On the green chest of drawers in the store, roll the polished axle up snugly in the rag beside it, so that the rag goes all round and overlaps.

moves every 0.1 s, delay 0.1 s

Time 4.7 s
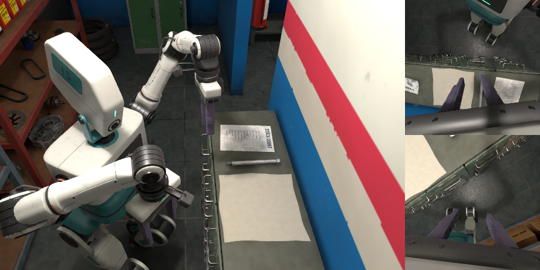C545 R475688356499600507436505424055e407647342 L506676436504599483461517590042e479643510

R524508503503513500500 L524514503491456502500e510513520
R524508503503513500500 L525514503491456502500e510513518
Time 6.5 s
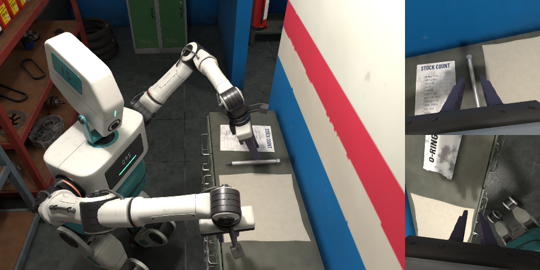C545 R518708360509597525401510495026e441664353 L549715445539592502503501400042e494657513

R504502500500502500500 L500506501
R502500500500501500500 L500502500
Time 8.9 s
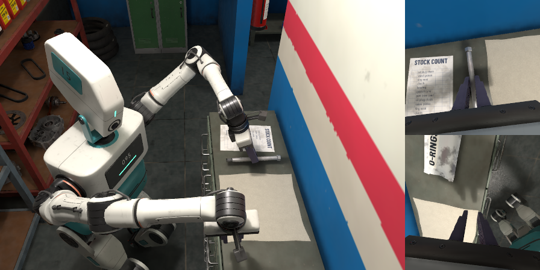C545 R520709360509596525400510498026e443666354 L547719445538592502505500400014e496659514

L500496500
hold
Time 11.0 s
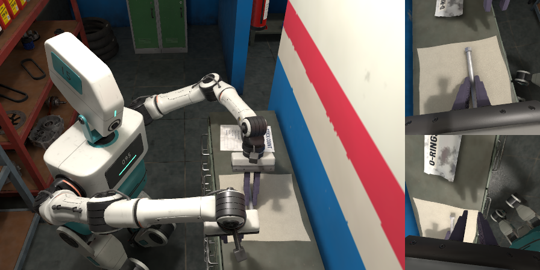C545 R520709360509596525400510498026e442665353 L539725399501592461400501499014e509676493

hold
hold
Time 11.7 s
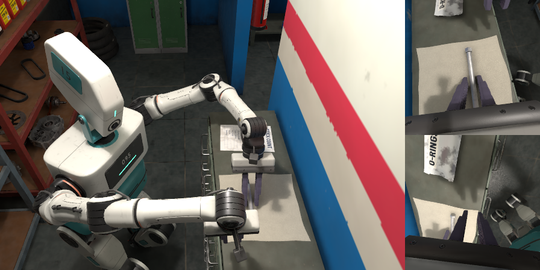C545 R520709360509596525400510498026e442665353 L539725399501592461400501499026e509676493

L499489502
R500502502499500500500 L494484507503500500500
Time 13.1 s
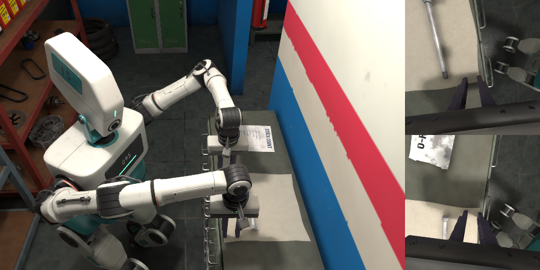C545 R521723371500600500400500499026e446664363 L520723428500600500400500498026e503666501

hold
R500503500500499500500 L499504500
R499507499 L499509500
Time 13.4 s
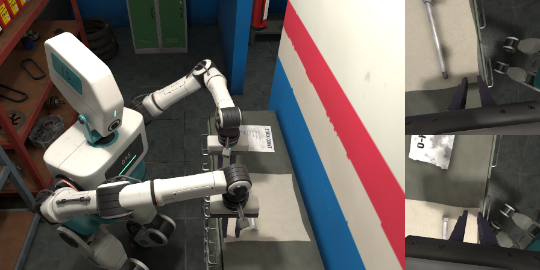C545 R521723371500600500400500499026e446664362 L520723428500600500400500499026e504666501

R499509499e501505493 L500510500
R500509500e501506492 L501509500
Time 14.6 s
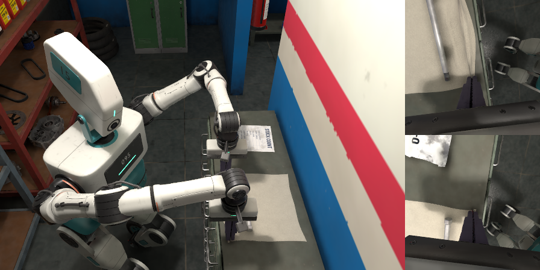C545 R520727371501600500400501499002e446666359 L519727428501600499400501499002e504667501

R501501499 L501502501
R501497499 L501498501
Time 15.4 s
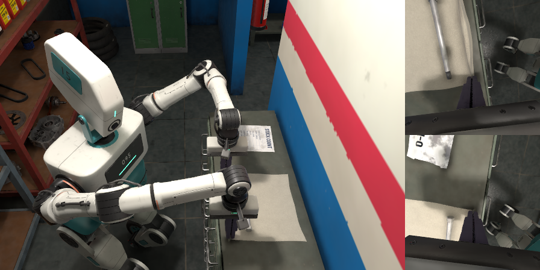C545 R520724371500600500400500498002e446666361 L519724428500600500400500499002e504666501

R495499500500500501500 L495499500500500502500
R489499499500500503500 L490499500500500503500
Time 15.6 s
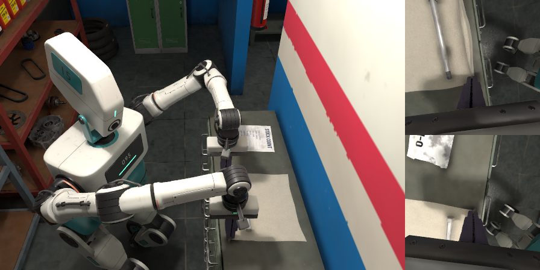C545 R520724371500600500400500498002e446665360 L519724428500600500400500499002e504666501

R483498499500500505500 L484498500500500505500
R479498499500500506500 L479498500500500506500
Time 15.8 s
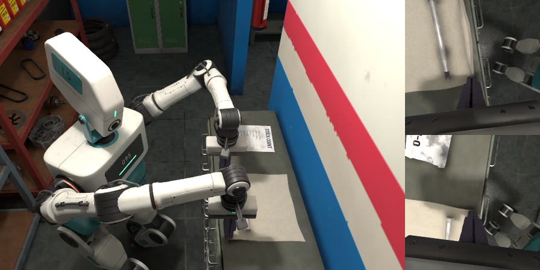C545 R517724371497600500400497498002e445665359 L516724428497600500400497499002e504666501

R480497499500500506500 L480498500501500506500
R485496500 L485496500501500504500e497496499
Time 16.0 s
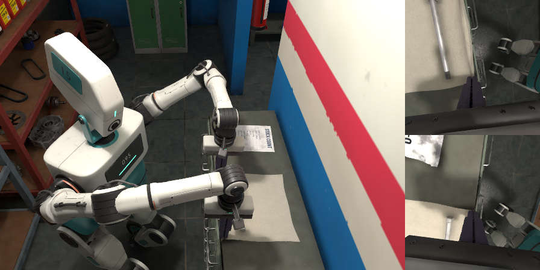C545 R513723371493600500400493498002e443663358 L512724428493600500400493499002e504667501

R498492500499500499500 L498492500500500499500
R510488499500500493500 L511487501500500493500
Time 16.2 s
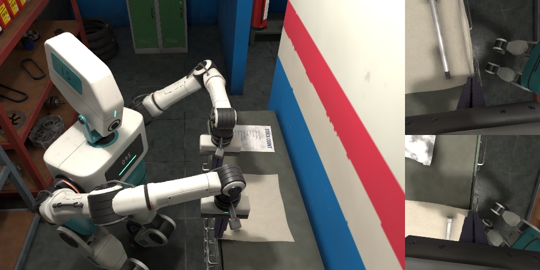C545 R510722371491600500400491498002e442662358 L509722428491600500400491498002e503665501

R522486500500500489500 L523486501500500489500
R529488499500500486500 L532488501501500486500
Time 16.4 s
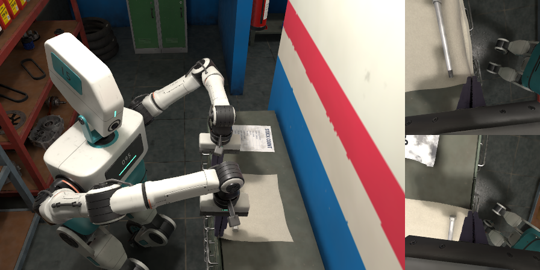C545 R513719371498600500400498498002e441661358 L513719428498600500400498498002e502663501

R534495500500500485500 L536496502501500485500
R533503500500500484500e495497495 L536503501500500484500
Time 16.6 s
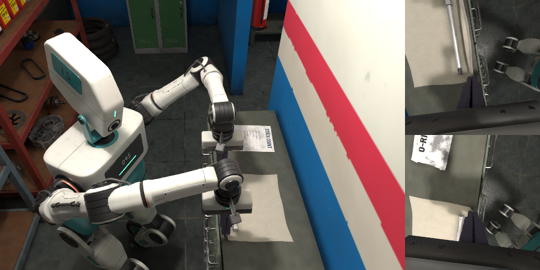C545 R520717371508600500400508498002e441661358 L520717428508600500400508498002e501662501

R528511500500500486500e494497492 L531511501500500486500
R521514500500500488500 L523515501500500489500
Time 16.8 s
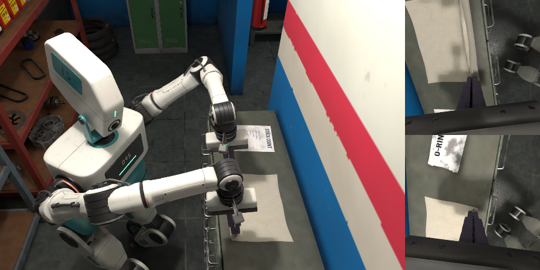C545 R527719371519598500402519498002e440661356 L528718428519598500402519499002e501662501

R515514500500500492500 L516514501500500492500
R509510499500500495514 L509510500500500495514
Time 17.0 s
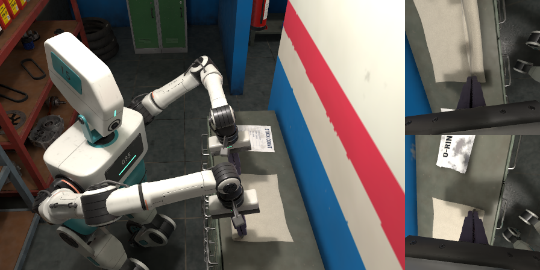C545 R531722371527596500404527498002e440661354 L532722428526596500404526499002e502663502

L504505500
R501502499
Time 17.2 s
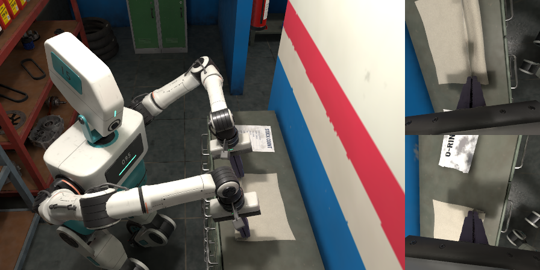C545 R533723371529596500404529498002e439661354 L533724428529596500404529499002e502663502

hold
hold
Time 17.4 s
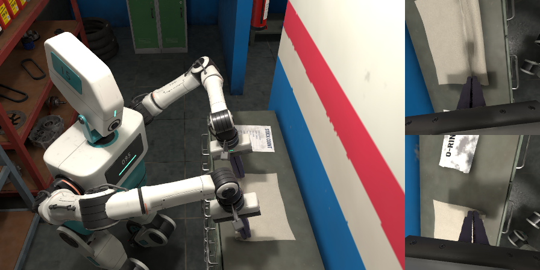C545 R533723371529596500404529498016e440662354 L534724428529596500404529499016e502663502

hold
R500499501 L500499500
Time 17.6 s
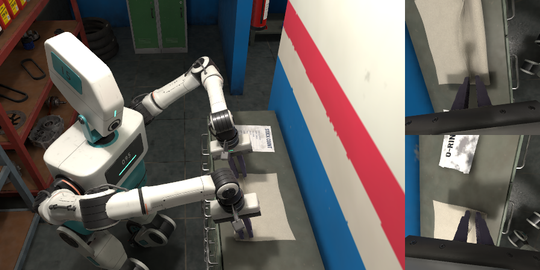C545 R533724371530596500404530498016e440662354 L534724428529596500404529499016e502663502

R500493500 L500494500
R499486499 L500487499499499499500
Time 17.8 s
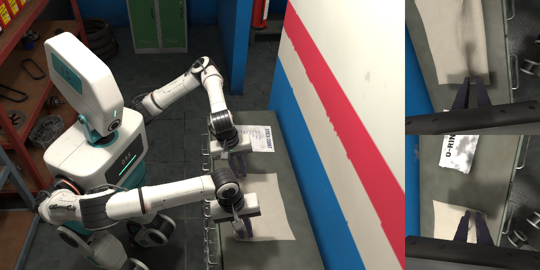C545 R533723371530596500404529498016e440661354 L534724428529596500404529499016e502663502

R494479492 L499482494495495496500
R489475482500500501540 L499480489489490492540
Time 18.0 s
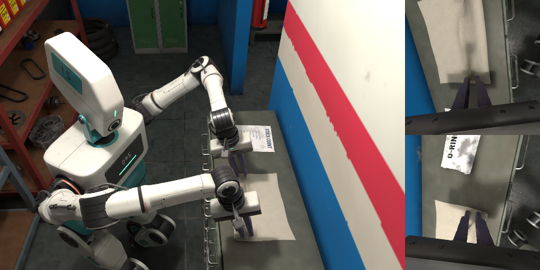C545 R532720370529596500404529498016e438660354 L534720428530595499405530496016e501662502

R483475469500500502540 L498483482482483488540e488487509
R478478461500500502540 L498487476476477484540e487486508
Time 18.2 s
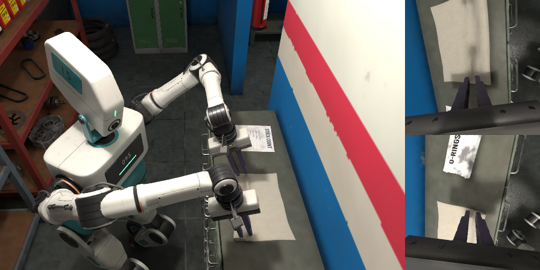C545 R529714365529596500404529498016e436659351 L533716425538592493408536484016e498659504

R475479456500500502540 L498490475474474482540
R476481457500500503540 L498490475473474481540
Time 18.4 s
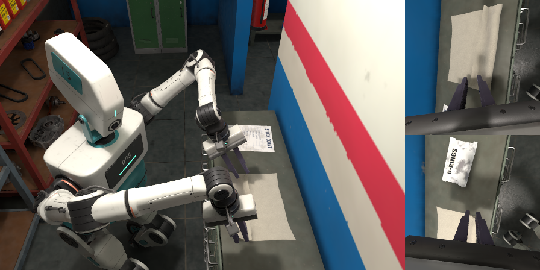C545 R524709356528596500404528498024e431658347 L533713419551585484418542461048e496656505

R480484465500500502526 L498493476472474481540
R485489474e491496493 L497497477472474482540
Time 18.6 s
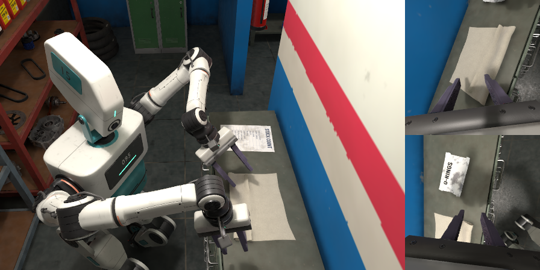C545 R519705347526597501403526498056e428658344 L532711414566572480435543438086e493653500

R492494485500500501500 L497501479472473482500
L497503480472473482500
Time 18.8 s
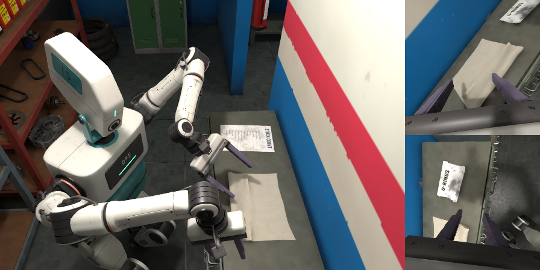C545 R516703342525597501403525498058e427657343 L532711409579558481454535418116e490650490

R500500499 L496505481472475482500
L496506483474477483500
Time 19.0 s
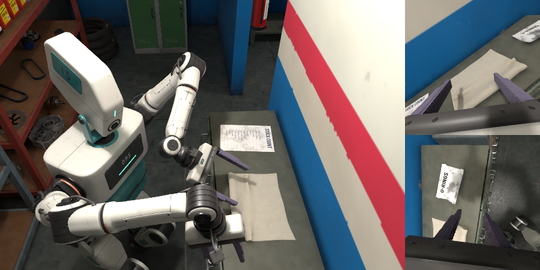C545 R516703342525597501403525498061e427658343 L531712405589543487476522405116e487651476

L496507488481483488500
L497508493489489493500
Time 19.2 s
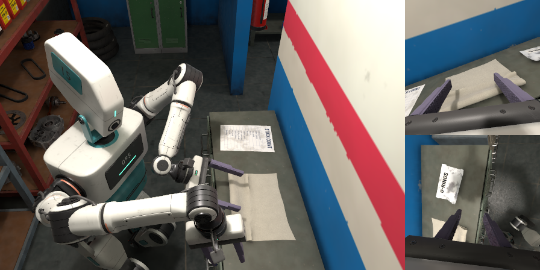C545 R516702342525597501403525498061e427657343 L530713401595531495493506400116e485654464

R501500501 L499506498495495497500
L500503500
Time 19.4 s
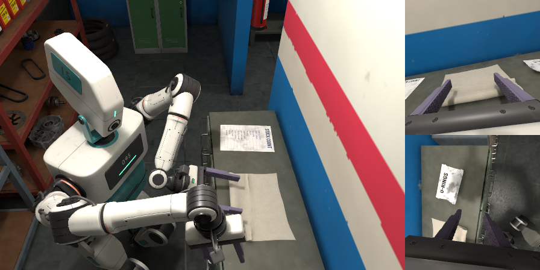C545 R516703342525597501403525498061e427657344 L529715400596526500500500400116e484656460

hold
L500501500500500500500
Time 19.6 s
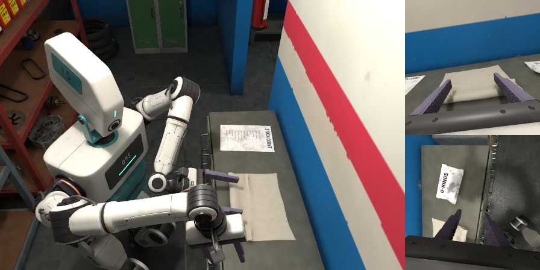C545 R516703342525597501403525498061e427657344 L529715400597526500500499400116e485656460

hold
L500500500
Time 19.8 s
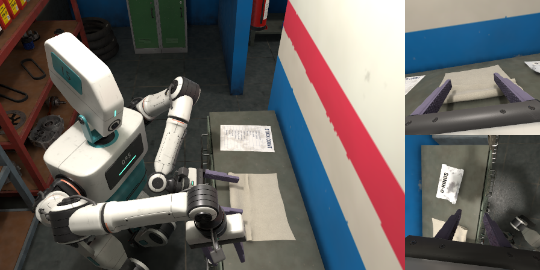C545 R516703342525597501403525498061e427658344 L529715400597526500500499400116e484656460

L501501500
L501507500
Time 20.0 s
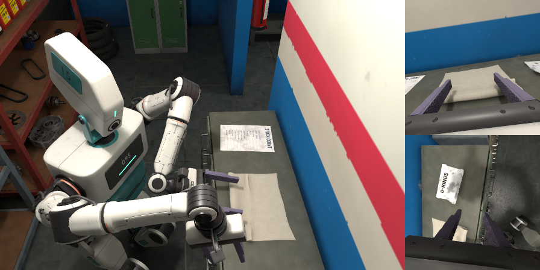C545 R516703342525597501403525498061e427658344 L529715400597526500500499400116e485656460

L501514501500499500500
L501516501
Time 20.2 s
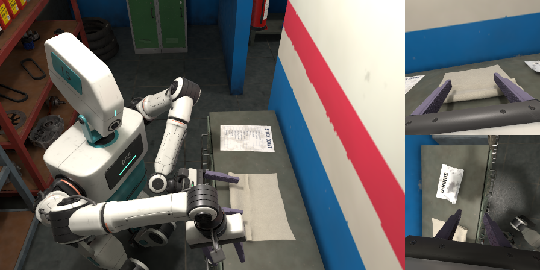C545 R516703342525597501403525498061e427658344 L530717400597526500500499400116e485658458

L503514500e500505494
L511510500
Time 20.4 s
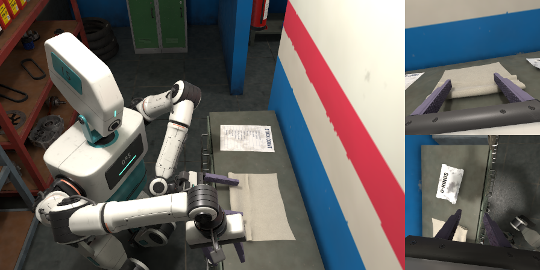C545 R516703342525597501403525498061e427658344 L530721400597526501501499400116e485659457

L521507500
L530507501
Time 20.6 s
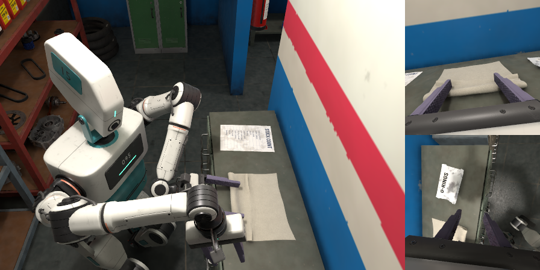C545 R516702342525597501403525498061e427658344 L533722400597525501501498400116e487660458

L536508501
L537509501
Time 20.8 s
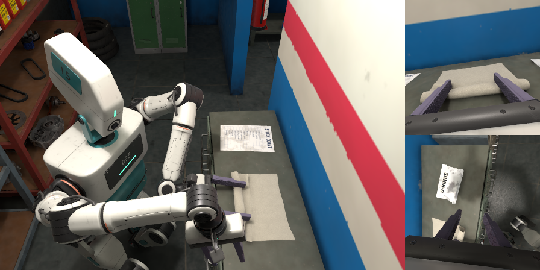C545 R516702342525597501403525498061e427658344 L540722400597525501501498400116e489661459

L536509501
L533510501
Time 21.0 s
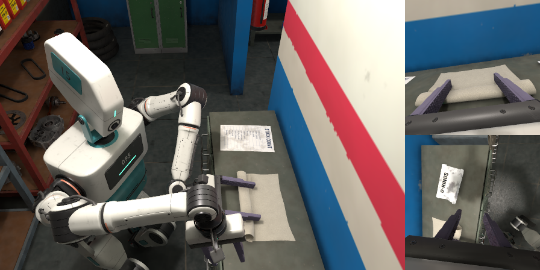C545 R516702342525597501403525498061e427658344 L548723401597525501501498400116e492663461

L529508500
L517497501e511506510
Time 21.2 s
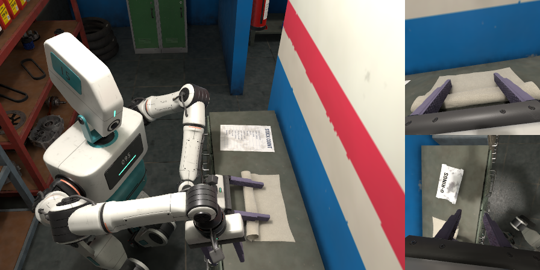C545 R516702342525597501403525498061e427658344 L554724401597526501502498400116e494665462

L503484500e505498511
L484478500
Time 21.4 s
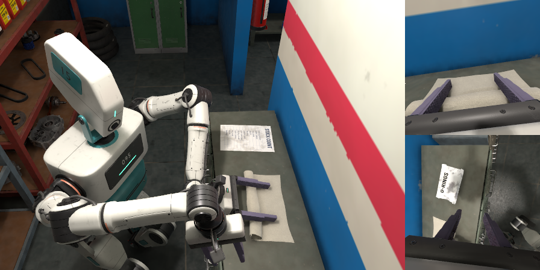C545 R516703342525597501403525498061e427657343 L557723401596527501501499400116e495665465

L469482500
L468488500
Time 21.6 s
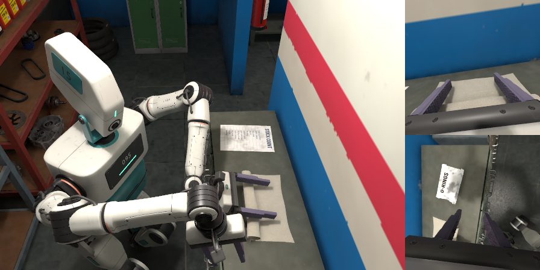C545 R516703342525597501403525498061e427658344 L552718401596526501501499400116e493662465

L475493500
L487496499
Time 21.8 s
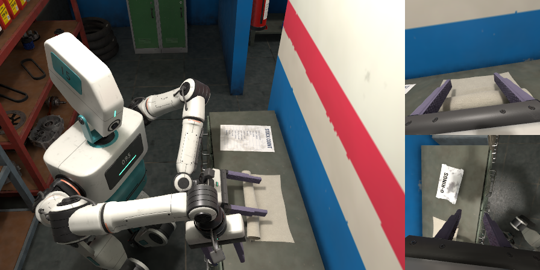C545 R516703342525597501403525498061e427658344 L546716401597526500501499400116e491660464

L496499500
L500500500
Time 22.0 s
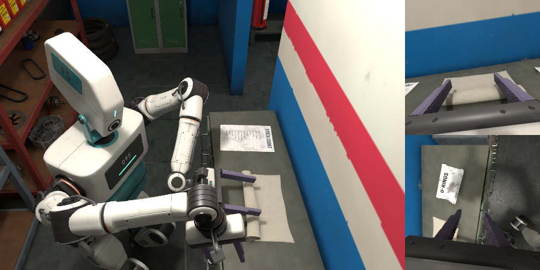C545 R516703342525597501403525498061e427658344 L543715401597526501501499400116e491660464

hold
L501501500
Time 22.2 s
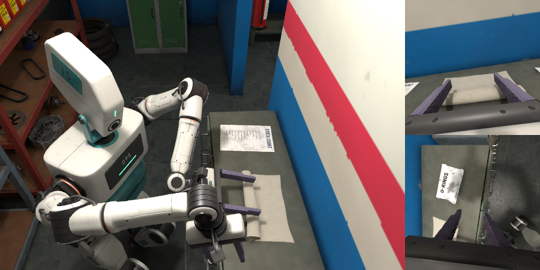C545 R516703342525597501403525498061e427657344 L543715401597526501501499400116e491660464

L502508499499501500500
L503515499
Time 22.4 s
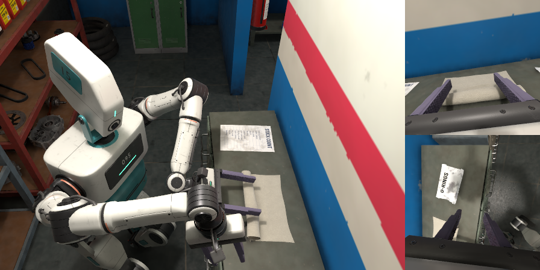C545 R516703342525597501403525498061e427657344 L544716400597526500500498400116e492661464

L503517500
L503514500
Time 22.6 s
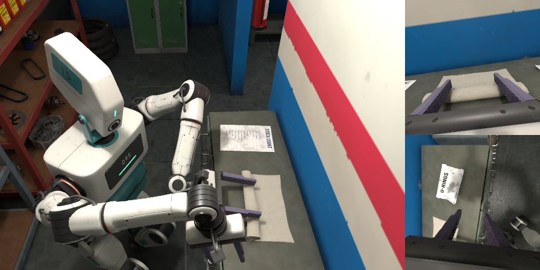C545 R516703342525597501403525498061e427657344 L545720400597526500500498400116e493663463

L511509500
L520507500
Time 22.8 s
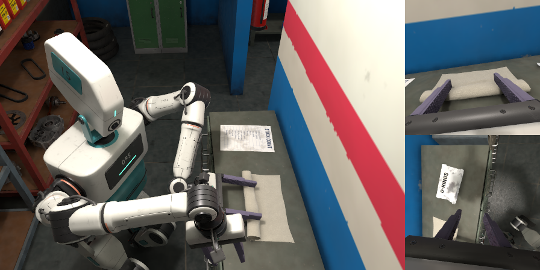C545 R516702342525597501403525498061e427657343 L546721400597525500500498400116e493664463

L529508500e506506504
L533508500e507506505
